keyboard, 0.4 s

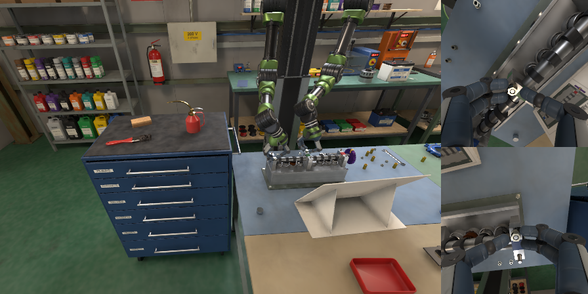R 263 643 850, -1 100 0, -100 -1 0, 15, tips 0 -16 129, 12 16 131, -12 16 131. L 446 643 907, 0 100 1, 61 1 -79, 16, tips 0 17 129, 12 -17 131, -12 -17 130. Base. Camera 802, -1 56 83, 100 2 0

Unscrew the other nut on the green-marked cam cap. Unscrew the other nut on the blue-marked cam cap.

R> f2 s2 e38 x11 thumb 0 5 1 index 0 -7 0 middle 0 -6 0 L> a3 f2 s1 e41 x11 thumb 0 -6 0 index 0 6 0 middle 0 6 0
